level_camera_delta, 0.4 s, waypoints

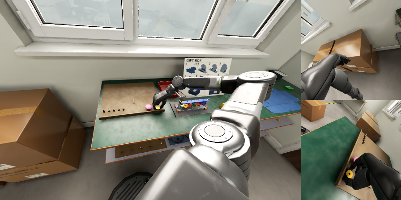R 108 537 432, 0 100 0, -98 0 -22, 11, tips 15 28 125, 15 66 126, 6 43 74, -10 40 67, -21 39 60. L -447 311 16, 0 100 0, 71 0 -70, 96, tips 15 12 123, 21 -106 124, 4 -106 125, -13 -107 122, -28 -104 102. Base. Head -46 41. Camera 558, 8 73 68, 99 -10 0

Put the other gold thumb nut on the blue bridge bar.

R503469500500500500489t501512496i502487496m500500497r500500497l501500497 L500500500 B500500500
